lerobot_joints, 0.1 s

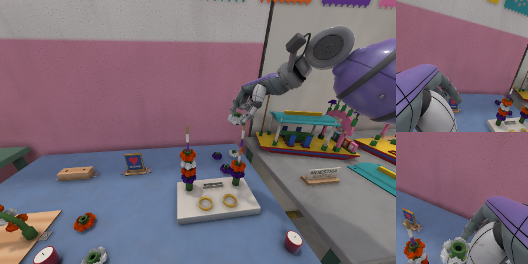R joints 130 55 -66 92 -79 71 -144, 581 -164 316, -10 49 -86, 97 24 2, 25, tips 15 18 125, 15 71 125, 7 45 64, -10 42 57. L joints 126 125 -62 115 150 -65 9, 313 367 359, 17 -76 -62, -98 -4 -21, 42, tips 15 -8 124, 15 -86 125, 7 -44 74, -10 -41 66. Torso joints 297. Base. Head -6 26. Camera 211 -10 450, 90 -9 -43, -10 -99 0
{"right_j1.pos": 130.1, "right_j2.pos": 54.8, "right_j3.pos": -65.8, "right_j4.pos": 91.9, "right_j5.pos": -79.4, "right_j6.pos": 71.4, "right_j7.pos": -144.2, "right_grip.pos": 26, "right_thumb_x.pos": 14.8, "right_thumb_y.pos": 18.3, "right_thumb_z.pos": 124.7, "right_index_x.pos": 15.4, "right_index_y.pos": 71.0, "right_index_z.pos": 125.3, "right_middle_x.pos": 6.6, "right_middle_y.pos": 44.6, "right_middle_z.pos": 64.3, "right_ring_x.pos": -9.9, "right_ring_y.pos": 42.0, "right_ring_z.pos": 56.9, "left_j1.pos": 125.6, "left_j2.pos": 124.9, "left_j3.pos": -61.7, "left_j4.pos": 115.3, "left_j5.pos": 149.7, "left_j6.pos": -65.4, "left_j7.pos": 9.4, "left_grip.pos": 44, "left_thumb_x.pos": 14.7, "left_thumb_y.pos": -7.6, "left_thumb_z.pos": 124.1, "left_index_x.pos": 14.9, "left_index_y.pos": -85.7, "left_index_z.pos": 125.3, "left_middle_x.pos": 6.5, "left_middle_y.pos": -43.5, "left_middle_z.pos": 73.7, "left_ring_x.pos": -9.7, "left_ring_y.pos": -40.5, "left_ring_z.pos": 65.8, "t1.pos": 297.3, "forward.pos": 0.0, "left.pos": 0.0, "turn_left.pos": 0.0, "pan.pos": -6.0, "tilt.pos": 25.7}

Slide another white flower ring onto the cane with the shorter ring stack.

{"right_j1.pos": 131.0, "right_j2.pos": 55.0, "right_j3.pos": -65.6, "right_j4.pos": 87.1, "right_j5.pos": -80.8, "right_j6.pos": 72.9, "right_j7.pos": -145.2, "right_grip.pos": 10, "right_thumb_x.pos": 15.4, "right_thumb_y.pos": 24.5, "right_thumb_z.pos": 123.6, "right_index_x.pos": 16.1, "right_index_y.pos": 64.3, "right_index_z.pos": 124.2, "right_middle_x.pos": 6.6, "right_middle_y.pos": 44.6, "right_middle_z.pos": 64.2, "right_ring_x.pos": -9.9, "right_ring_y.pos": 42.1, "right_ring_z.pos": 56.8, "left_j1.pos": 125.6, "left_j2.pos": 124.9, "left_j3.pos": -61.7, "left_j4.pos": 115.3, "left_j5.pos": 149.7, "left_j6.pos": -65.4, "left_j7.pos": 9.4, "left_grip.pos": 44, "left_thumb_x.pos": 14.6, "left_thumb_y.pos": -7.7, "left_thumb_z.pos": 124.1, "left_index_x.pos": 14.9, "left_index_y.pos": -85.8, "left_index_z.pos": 125.3, "left_middle_x.pos": 6.6, "left_middle_y.pos": -43.7, "left_middle_z.pos": 73.1, "left_ring_x.pos": -9.7, "left_ring_y.pos": -40.5, "left_ring_z.pos": 65.9, "t1.pos": 297.2, "forward.pos": 0.0, "left.pos": 0.2, "turn_left.pos": 0.0, "pan.pos": -5.9, "tilt.pos": 25.8}
